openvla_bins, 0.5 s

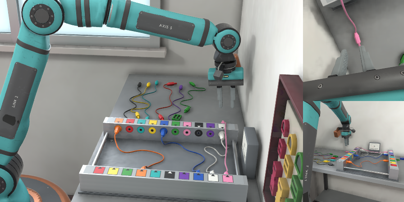R 251 9 1358, 10 91 39, -98 1 21, 27. Camera 651, 0 -91 -41

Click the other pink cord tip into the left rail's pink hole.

125 150 135 129 113 134 63
